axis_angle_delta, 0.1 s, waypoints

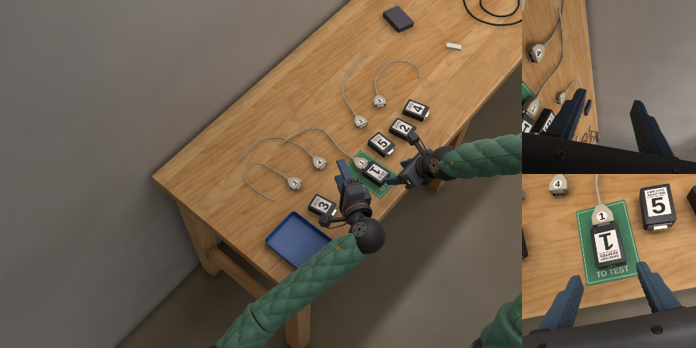R 549 -594 91, 58 1 -82, 0 -100 -1, 63. L 637 -438 197, 82 -55 -15, 7 -15 99, 53. Camera 199 222 1483, 39 -34 -85, -73 -68 -7

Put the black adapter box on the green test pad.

right position: -0.8 0.0 1.8; rotation: 0.93 -0.28 0.25 0.4
left position: 0.0 0.0 0.1; rotation: 0.20 -0.18 0.96 0.3
